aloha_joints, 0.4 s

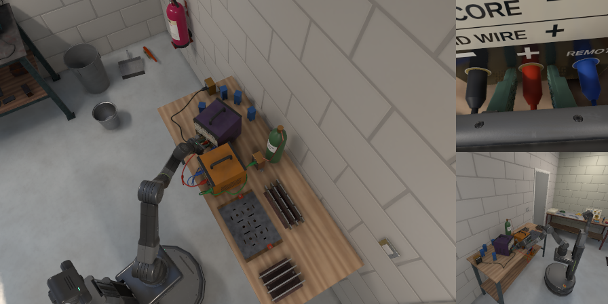R joints -36 51 68 -58 27 76, 749 360 60, 76 8 -65, 10 -99 0, 35. Torso joints 353. Base. Camera 269 -443 1793, 28 34 -90, 75 -66 -2
[-0.636, 0.897, 1.193, -1.017, 0.468, 1.332, 0.32, 0.353, 0.000, 0.000, 0.000]

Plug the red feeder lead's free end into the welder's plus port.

[-0.652, 0.840, 1.233, -1.001, 0.487, 1.321, 0.32, 0.353, 0.000, 0.000, 0.000]
